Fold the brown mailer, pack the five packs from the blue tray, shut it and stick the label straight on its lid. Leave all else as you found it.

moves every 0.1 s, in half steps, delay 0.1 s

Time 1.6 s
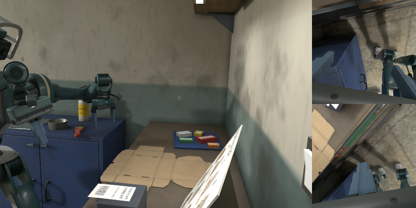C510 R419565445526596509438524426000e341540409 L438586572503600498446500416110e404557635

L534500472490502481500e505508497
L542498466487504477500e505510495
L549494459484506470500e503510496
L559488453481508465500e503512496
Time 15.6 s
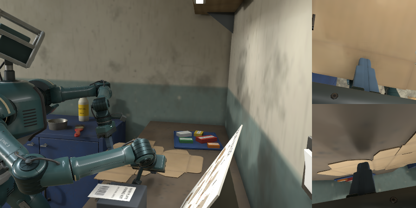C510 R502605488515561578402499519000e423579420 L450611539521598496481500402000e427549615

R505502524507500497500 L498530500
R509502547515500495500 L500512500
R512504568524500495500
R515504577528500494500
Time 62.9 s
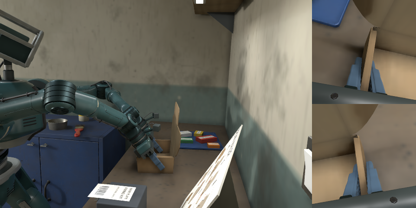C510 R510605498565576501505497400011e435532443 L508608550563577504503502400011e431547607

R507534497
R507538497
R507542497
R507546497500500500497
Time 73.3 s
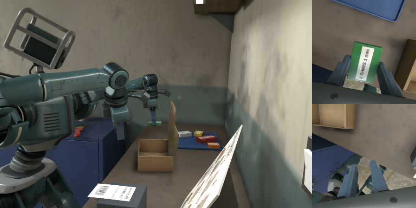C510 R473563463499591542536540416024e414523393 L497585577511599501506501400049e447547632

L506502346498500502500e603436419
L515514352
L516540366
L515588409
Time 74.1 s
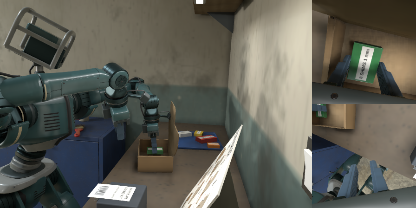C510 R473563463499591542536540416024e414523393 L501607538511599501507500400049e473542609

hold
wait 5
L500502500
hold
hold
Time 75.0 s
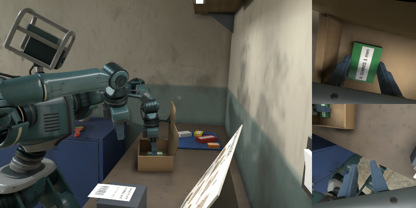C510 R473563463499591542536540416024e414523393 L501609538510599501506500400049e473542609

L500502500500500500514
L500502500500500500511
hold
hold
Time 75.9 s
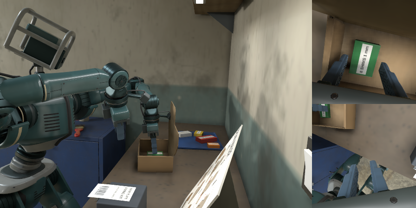C510 R473563463499591542536540416024e414523393 L500600539511599501506500400060e472539610

L489432571
L486454607500500500511
L485472630
L489486641502496500500
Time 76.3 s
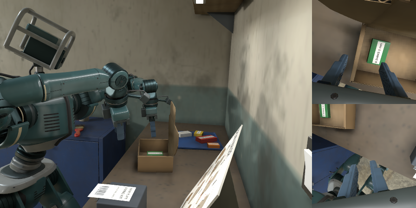C510 R473563463499591543536540416024e414523393 L498587555511599500506499400069e457542625

L497494651502490498500
L530498641503484495500
L576500616503482495500
L618502580503480495500
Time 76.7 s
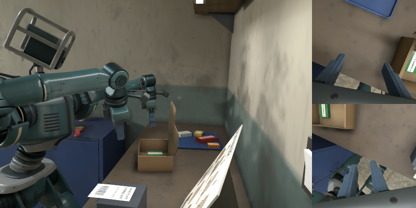C510 R473563463499591542536540416024e414523393 L500585584513599501514500401071e442550635

L643502549504480493500e558462465
L651502530504480493500e578456451
L650498523504480491500e585460438
L643504520504482493500
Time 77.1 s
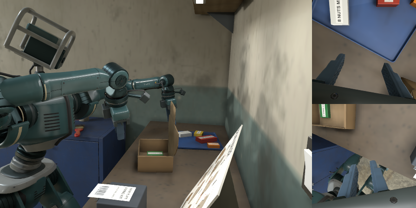C510 R473563463499591542536540416024e414523393 L528585595516599505528500404071e457542626

L637500519504482493500
L624508514504484493500
L609520509502486492500
L587532504502488492500
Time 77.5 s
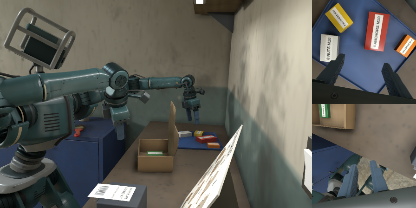C510 R473563463499591542536540416024e414523393 L555586599519598508539500408071e473540609

L566540499503490495500
L543536499503492495500
L521520498
hold
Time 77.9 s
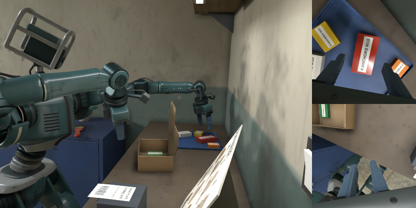C510 R473563463499591542536540416024e414523393 L567593599521597511545500411071e480543599

hold
hold
L500518500
L500536500
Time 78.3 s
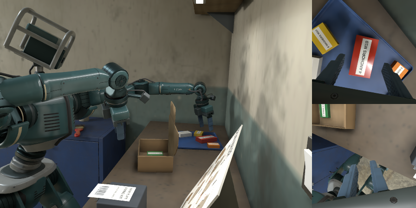C510 R473563463499591542536540416024e414523393 L567594599522597511545500411071e480543599

L500552500
L498558498
L498554498
L500542498500500500460
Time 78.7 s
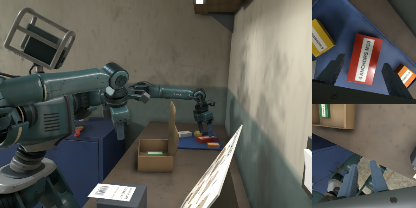C510 R473563463499591542536540416024e414523393 L566604599522597511545500411071e480548600

L500524498500498500460
L500510500500500500460
L500500500500500500460
L500496502500500500490
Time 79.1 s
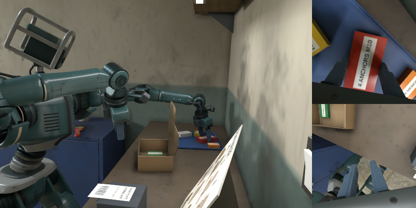C510 R473563463499591542536540416024e414523393 L567609599522597511546500411054e480549600

L500480500500500500490
L500458500500500500490
L498438500
L496430499
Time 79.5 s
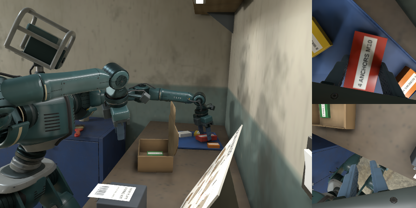C510 R473563463499591542536540416024e414523393 L566603599521597511546500411054e480546600

L485428501500504500500
L471430502500508500500
L444442503500510500500
L421462498500510500500e440482581
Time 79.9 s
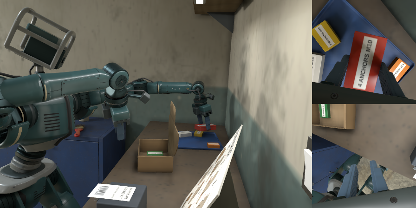C510 R473563463499591542536540416024e414523393 L562589599522597510543500409054e474541607

L404482492500512500500
L394494488500514502500
L387500484500516502500
L381500483500516500500
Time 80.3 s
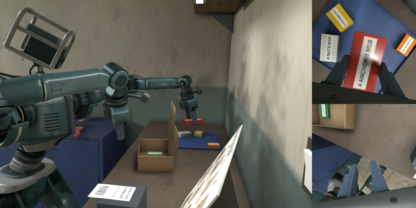C510 R473563463499591543536540416024e414523393 L542585597523597509534500406054e459542624

L379500483502516490500
L375500480504516482500
L368500478505516487500
L369500470503516496500
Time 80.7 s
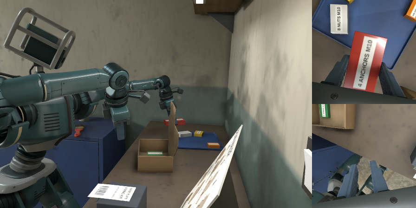C510 R473563463499591543536540416024e414523393 L516585593532594508523500403054e439551636

L394502439499518512500
L423502402495518522500
L457500372496516518500
L485498356498512508500e604438444
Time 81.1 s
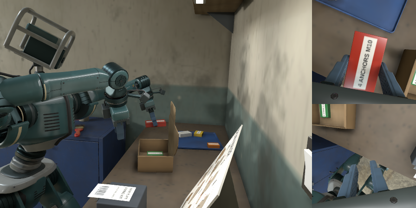C510 R473563463499591542536540416024e414523393 L497585577526597503511500401054e443549634

L503498351e615426420
L510498347e616426398
L512500345498502502500e607440381
L514502346e595450369
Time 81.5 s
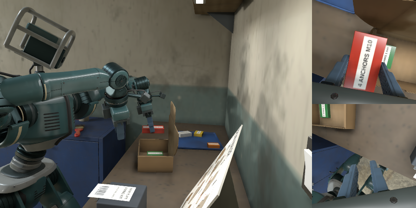C510 R473563463499591542536540416024e414523393 L498585547525597502507501400054e467535615

L515516352
L514540364
L511586408
L509620459
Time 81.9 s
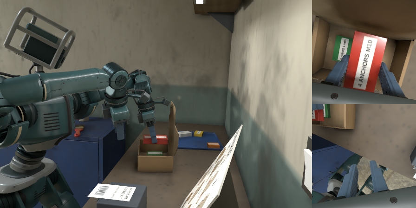C510 R473563463499591542536540416024e414523393 L501591518524597502506500400054e481533591

L504604491
L501560496e508524493
L499522496e503506496
Le501500496
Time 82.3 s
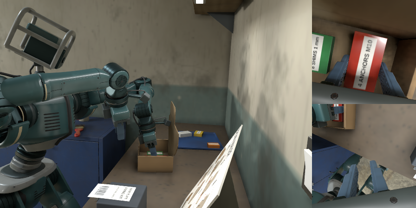C510 R473563463499591542536540416024e414523393 L502609516524597501506500400054e484539589

L500500500
hold
L500500500500500500515
L500500500500500500511
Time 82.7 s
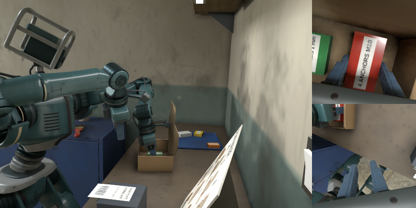C510 R473563463499591542536540416024e414523393 L502609516524597501506500400054e484539589

hold
hold
L500498500
L498476500
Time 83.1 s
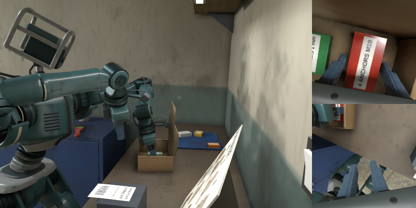C510 R473563463499591542536540416024e414523393 L502609516524597501506500400065e483539589

L498448502
L496424507
L494416519
L492426558
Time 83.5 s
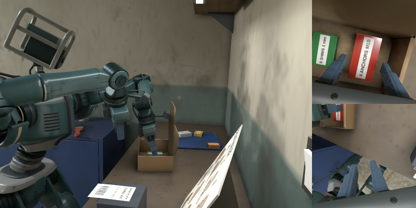C510 R473563463499591542536540416024e414523393 L501595518525597501506499400065e481533592

L490452596502500500495e454492592
L487472628e434510617
L487486640e419528624
L487490650500494502500e400544626
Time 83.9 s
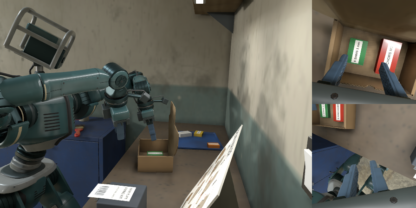C510 R473563463499590543536540416024e414523393 L499587542524597501506500400060e468535614

L488492655499486504500
L491494662501482506500
L503498662501480506500
L528504657503480496500
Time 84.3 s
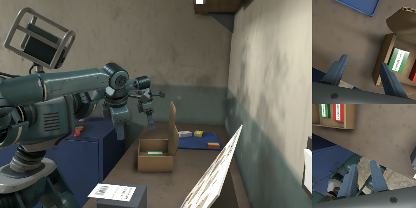C510 R473563463499590543536540416024e414523393 L496585574521598502517499402060e444548634

L554510642504480489500
L585516620504480493500
L608520598502480500500
L618522582501482504500
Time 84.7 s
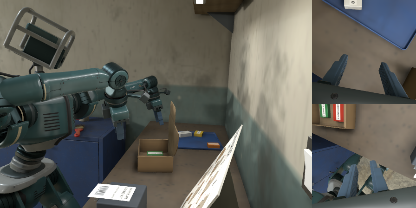C510 R473563463499591542536540416024e414523393 L512588600524597506531499405060e437552637

L609520572499484506500
L597518565497486514500
L584516557494486521500e578460451
L574514546494488517500e576466449
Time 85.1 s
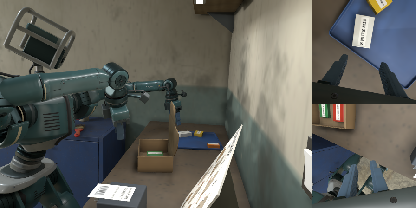C510 R473563463499591542536540416024e414523393 L531592614513599505541499409060e452546630

L561508539499490506500
L536508524
hold
hold
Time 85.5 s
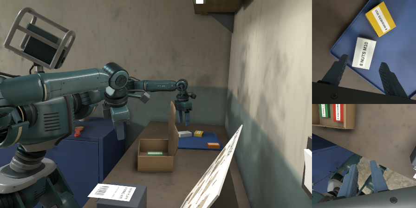C510 R473563463499591542536540416024e414523393 L539593620509599504545500411060e459544624

hold
L502518500
L500536502
L500554502
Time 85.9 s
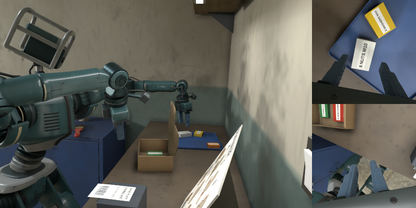C510 R473563463499591542536540416024e414523393 L539597620510599505545500410060e459545624

L500558500
L500554500
L500544500500500500460
L500526500500500500460
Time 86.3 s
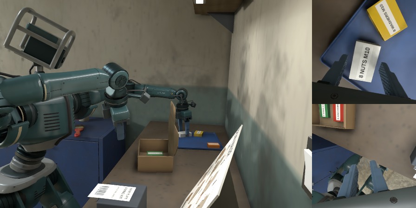C510 R473563463499591542536540416024e414523393 L539608620510599505545500411056e459547624

L500508500500500500460
L500500500500500500460
L500500500500500500490
L500500500500500500490
L500496500500500500490
L500478500
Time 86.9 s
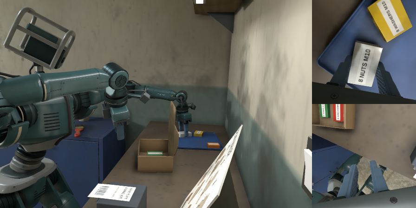C510 R473563463499591542536540416024e414523393 L539609620510599505545500411044e459548624

L500456500
L496440497
L491434494500502500500
L473436482500506500500
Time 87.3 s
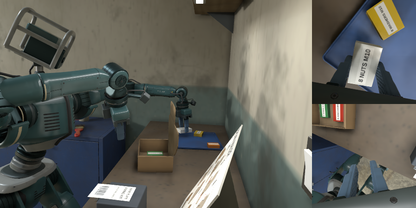C510 R473563463499591542536540416024e414523393 L539600620510599505545500410044e458545625

L453446470500510500500
L435462458504512491500
L423478447508514483500
L412488441507516485500
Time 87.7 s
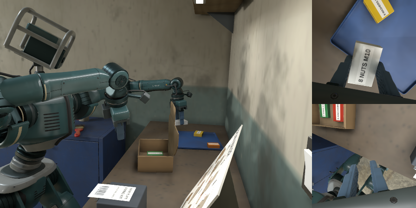C510 R473563463499591542536540416024e414523393 L529590612515599506538500407044e447548632

L405488435503516496500
L402488432496518509500
L401488428494518521500
L408488411494520519500
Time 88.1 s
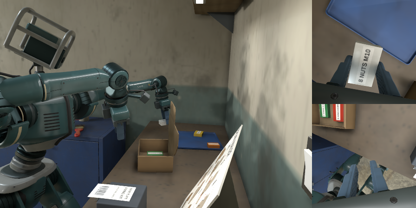C510 R473563463499591542536540416024e414523393 L509587599516599505526500403044e439551636

L423490392498520510500
L451494375499520504500e546470475
L476498360500520502500e577450457
L498498354500516502500e595440436
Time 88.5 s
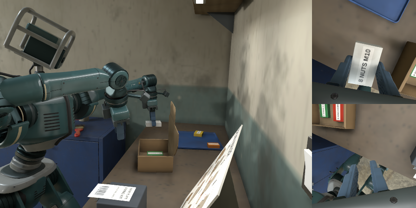C510 R473563463499591542536540416024e414523393 L496585575511599502512501401044e448545631

L505500348e604440416
L510500345498504502500e601440397
L514500346e592446384
L514502346e582458374
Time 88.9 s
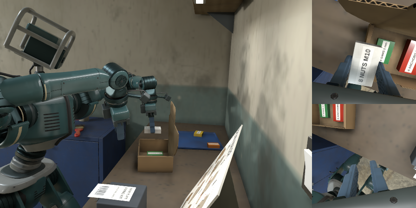C510 R473563463499591542536540416024e414523393 L498585544510599502506501400044e470533611

L515512352e568470369
L512554384
L511600429
L509598469
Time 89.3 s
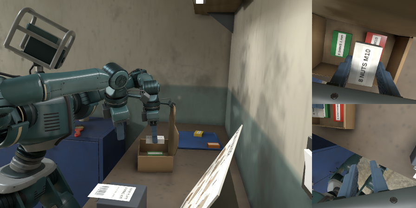C510 R473563463499591542536540416024e414523393 L501592518510599502506501400044e482532590

L504560491
L500524498
hold
L500502498
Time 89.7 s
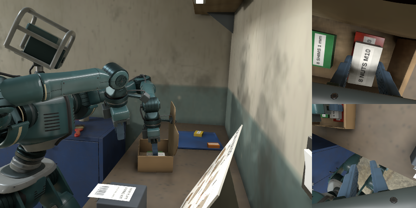C510 R473563463499591542536540416024e414523393 L502603516511599501506500400044e483536589

hold
L500500500500500500514
L500500500500500500511
hold
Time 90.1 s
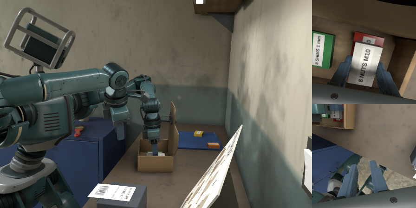C510 R473563463499591542536540416024e414523393 L502604516510599501506500400049e483536588

hold
L500498500
L498478502
L497452504
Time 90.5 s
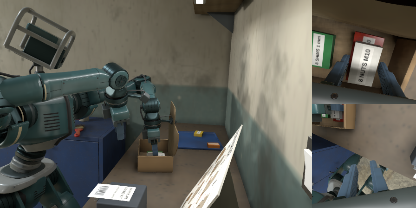C510 R473563463499591542536540416024e414523393 L502603516510599501506500400055e483535589

L494434517
L492430539
L491446574
L490470606e451502596
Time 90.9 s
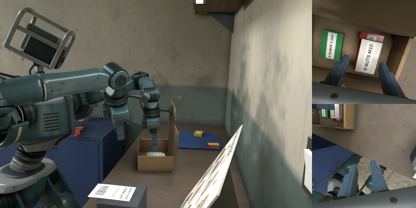C510 R473563463499591543536540416024e414523393 L501590521511599501506500400055e478532597

L488488626e436516611
L488492636500498500506e423532615
L487492649502492498500e409542610
L487490657507484497500
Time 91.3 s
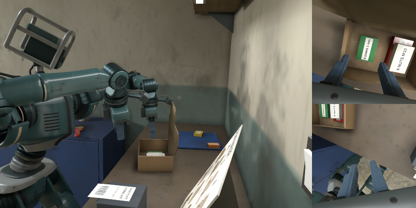C510 R473563463499590543536540416024e414523393 L498587548511599500507499400061e462537621

L493494660511468496500
L507498659515452495500
L542504648516444493500
L581510631516442491500
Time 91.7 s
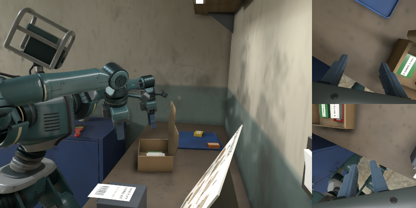C510 R473563463499591543536540416024e414523393 L497585581513599510533506406061e444548634

L612514607517444487500
L631516587517446485500e552470468
L636518574518448483500e566468457
L635514569516450481500e572474448
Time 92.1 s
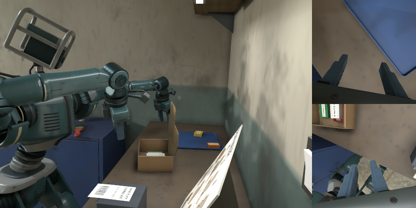C510 R473563463499591542536540416024e414523393 L520588603513596526567511427061e453544629

L626516563514456481500e569480443
L618514560512460480500
L605512553510464480500
L594510548510468482500
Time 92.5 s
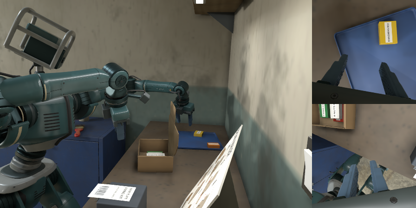C510 R473563463499591542536540416024e414523393 L544592616514591539587507452061e467541617

L580508539510474484500
L563508530507480487500
L539504516504488491500
L517502506
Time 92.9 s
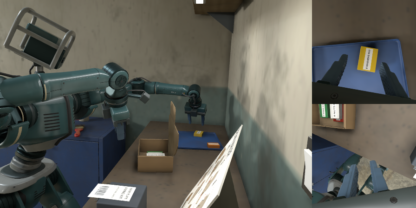C510 R473563463499591542536540416024e414523393 L559593624514587546595501469061e476543605

hold
L502500498502500498500
hold
hold
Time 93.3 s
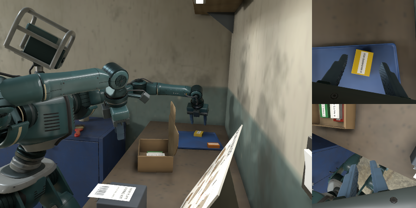C510 R473563463499591542536540416024e414523393 L560593624515587548595500470061e477543604

L502518500
L502534502
L504550503
L504554503
